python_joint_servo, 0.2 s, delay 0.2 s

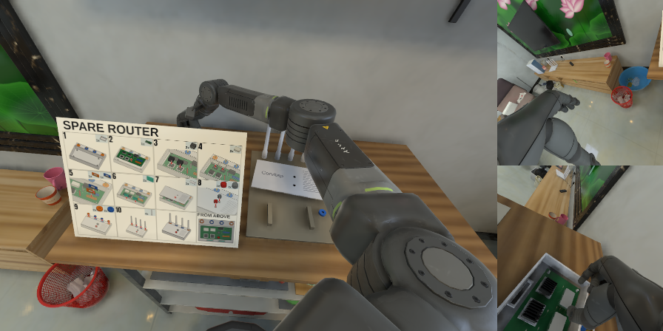R joints 90 38 -89 53 97 -48 -15, 694 -293 64, 0 1 -100, 90 44 0, 27, tips 15 18 124, 15 76 125, 7 43 74, -10 40 66, -22 40 58. L joints 85 104 -33 127 99 -94 37, 298 418 326, 0 0 -100, -98 -17 0, 96, tips 15 12 123, 21 -106 124, 4 -106 125, -13 -107 122, -28 -104 102. Torso joints 223. Base. Head -39 40. Camera 112 -53 532, 52 -49 -71, -63 -77 7
right.servo_j([1.569, 0.668, -1.556, 0.921, 1.701, -0.844, -0.265])
right.gripper.move(0.027)
right.move_thumb(0.015, 0.018, 0.124)
right.move_index(0.015, 0.076, 0.125)
right.move_middle(0.007, 0.043, 0.074)
right.move_ring(-0.010, 0.040, 0.066)
right.move_little(-0.022, 0.040, 0.058)
left.servo_j([1.479, 1.809, -0.573, 2.218, 1.724, -1.648, 0.642])
left.gripper.move(0.096)
left.move_thumb(0.015, 0.012, 0.123)
left.move_index(0.021, -0.106, 0.124)
left.move_middle(0.004, -0.106, 0.125)
left.move_ring(-0.013, -0.107, 0.122)
left.move_little(-0.028, -0.104, 0.102)
torso.move(0.223)
base.move(0.000, 0.000, 0.000)
head.move(-0.686, 0.700)

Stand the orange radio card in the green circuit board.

right.servo_j([1.602, 0.904, -1.583, 1.240, 1.694, -0.849, -0.210])
right.gripper.move(0.028)
right.move_thumb(0.015, 0.017, 0.124)
right.move_index(0.015, 0.077, 0.125)
right.move_middle(0.007, 0.044, 0.074)
right.move_ring(-0.010, 0.040, 0.065)
right.move_little(-0.021, 0.039, 0.060)
left.servo_j([1.478, 1.811, -0.578, 2.220, 1.723, -1.644, 0.642])
torso.move(0.224)
